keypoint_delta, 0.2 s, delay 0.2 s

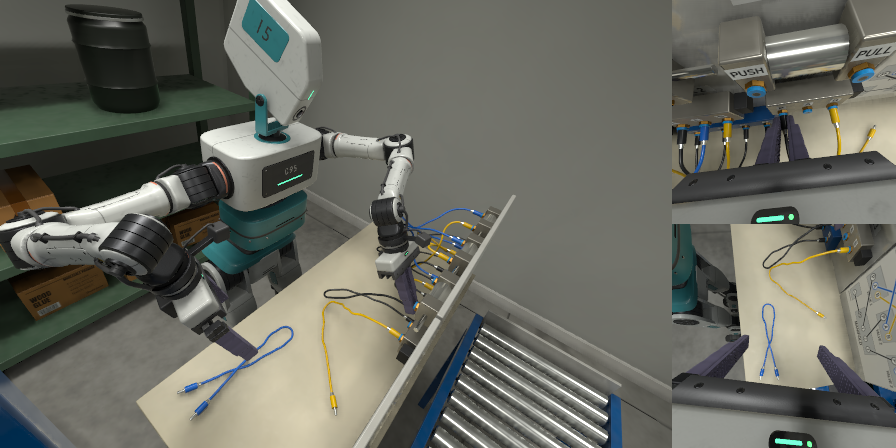R -122 513 351, 33 91 24, 59 -1 -81, 128. L 275 596 499, 42 85 -31, -61 1 -79, 12. Base. Camera 764, 8 59 80, 99 -14 0

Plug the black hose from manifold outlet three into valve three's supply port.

R501501499499499500499499500 L501501501513495503499495484
